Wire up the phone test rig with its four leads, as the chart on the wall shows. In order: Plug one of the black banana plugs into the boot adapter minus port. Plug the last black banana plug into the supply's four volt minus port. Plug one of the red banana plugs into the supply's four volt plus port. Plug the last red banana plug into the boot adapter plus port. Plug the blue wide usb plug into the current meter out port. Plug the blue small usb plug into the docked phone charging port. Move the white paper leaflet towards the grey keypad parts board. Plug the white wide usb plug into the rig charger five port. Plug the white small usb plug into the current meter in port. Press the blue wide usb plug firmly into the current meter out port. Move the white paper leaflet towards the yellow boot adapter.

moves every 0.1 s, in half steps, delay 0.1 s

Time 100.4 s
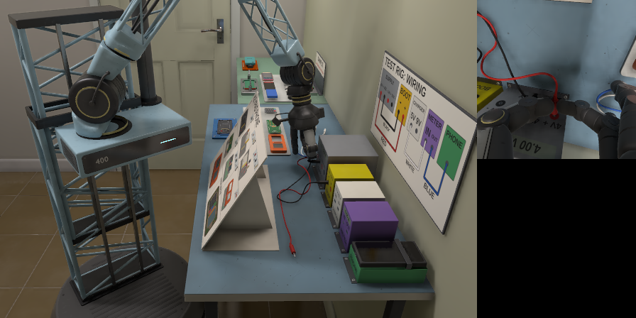C530 R560661535519597482496519598003t500484659i530595676m500510661r470596676e477503528

Rt500497499i500522487m500506499r500522487
Ri500522485m500507500r500519487
Rt500496500i500515489m500507501r500511491
Rt500498500m500503501r500509492
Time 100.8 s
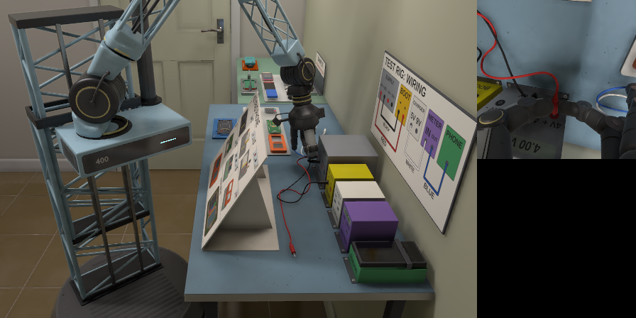C530 R560661535519597482496519598008t500483658i530616664m500514659r470616665e478503528

hold
R498500500
R486500498500498504500i500501499
R474502497499494506500
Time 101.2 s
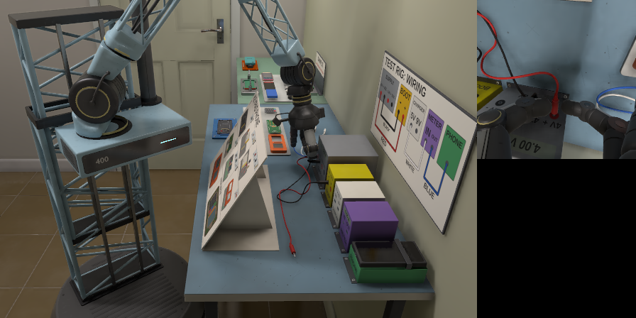C530 R560661535519597482496519598013t500481658i530624658m500517660r470624657e478503528

R474504497497492508500
R482508498499492510500
R492506501499494508500
hold
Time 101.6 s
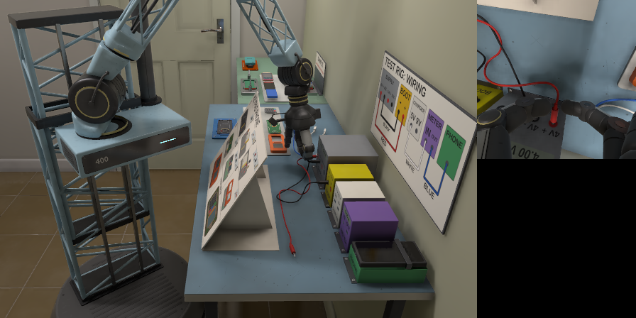C530 R556662535515597482491520598013t500480658i530625657m500517660r470624657e477503526

hold
Rt500502500m500498500
Rt500505500m500495500
R500502500m500495500
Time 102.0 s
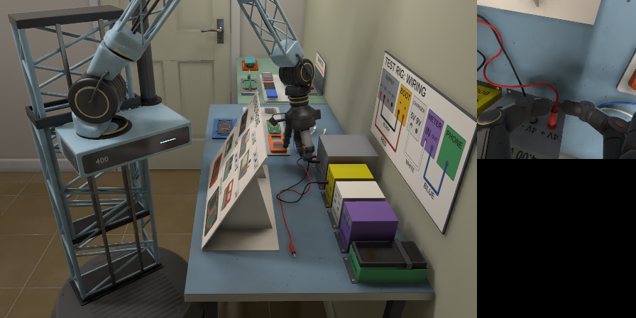C530 R556662535514597482489520597014t500480658i530625657m500517660r470624657e478503526

Rt500505500m500495500
Rt500504500m500495500
Rt500499500m500495500
Rm500495500
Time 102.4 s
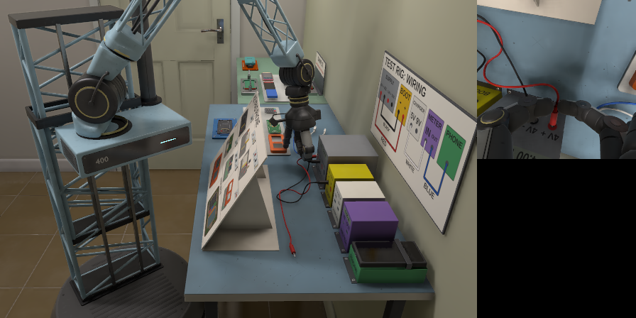C530 R556662535513597482489520597004t500484659i530625657m500511660r470624657e478503526

Rt500499499m500494499
R500500500m500494499
R506498501t500503499i500499501m500498499r500500501
R512494499t500505498i500495504m500496497r500496503
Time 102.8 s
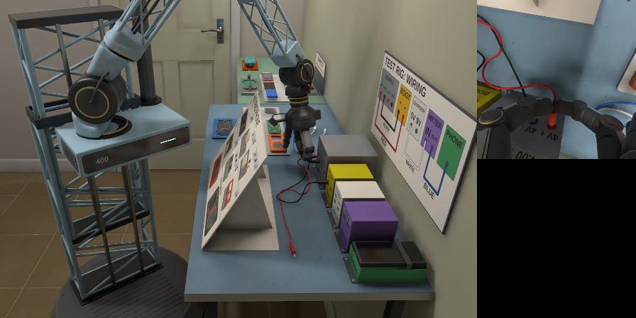C530 R556662535514597482489520597000t500482658i530625657m500506660r470624657e478503526

R516494500t500506498i500493506m500496497r500494505
R516494500i500493506r500493506
R522494503i500492506m500494497r500494505
R526496503t500505498i500493505m500493496r500493505
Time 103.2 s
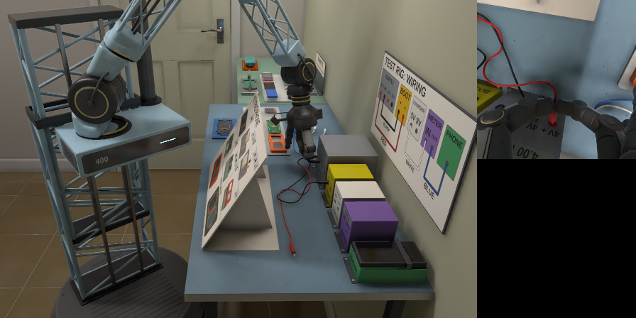C530 R557661535513597482490519598000t500484658i530620661m500506660r470620660e478503525

R530496502i500494504m500492495r500492506
R528496499t500506497i500493505m500491495r500492505
R530496500i500492505m500490494r500492505
Ri500492505m500489494r500492505
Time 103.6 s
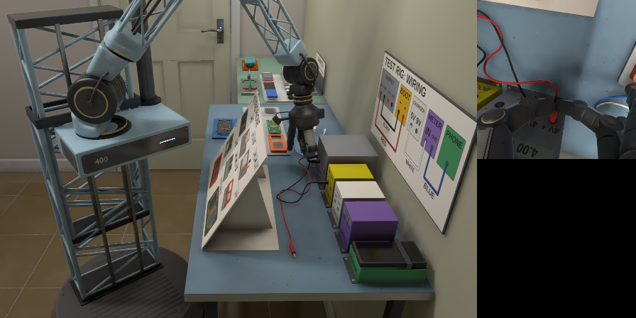C530 R558661535512598482490520598000t500485658i530611667m500507660r470611668e479504525

Rt500506496m500488493r500492504
Rt500507496i500494503m500487493r500492504
Ri500494503r500493503
R522496501
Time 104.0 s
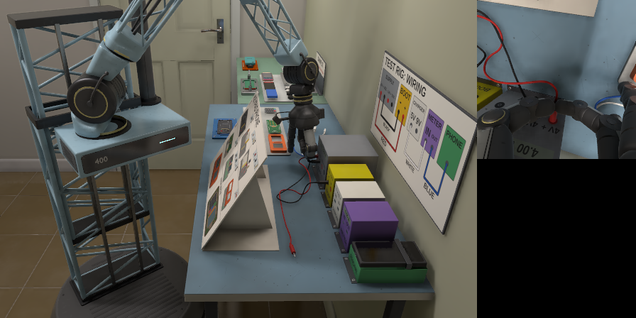C530 R558661535512598482490520598000t500486658i530604672m500507660r470602672e480504525

R508498499i500494503r500496502
R500498498t500506496i500499501m500489493r500501500
R498498498t500501498i500511494m500497496r500511495
R496496498t500496500i500517490m500507499r500522487
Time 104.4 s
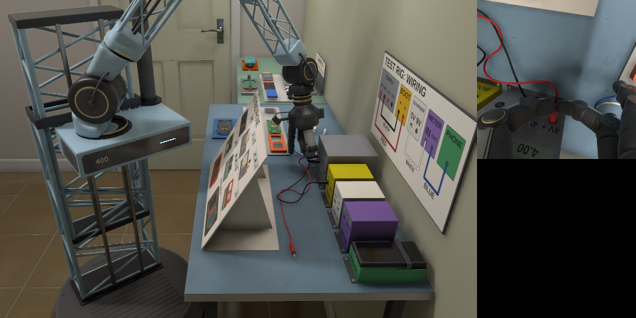C530 R558661535514597482490519598000t500486658i530597675m500507660r470597675e479503525

R496492498t500495500i500516490m500510500r500520487
R492478497t500494501i500516489m500511501r500516489
R488456499500500500500t500497500i500513490m500506501r500510492
R483432490500508498500t500499500m500502500
